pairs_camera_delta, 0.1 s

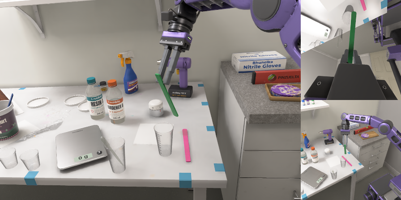R 37 -58 685, -30 95 -3, 76 22 -61, 15. Camera 532, -8 -89 -44

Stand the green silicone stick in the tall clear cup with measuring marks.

position x=-23 y=+1 z=+0 rotation rx=-2.8 ry=+1.4 rz=+4.3 grip=-15
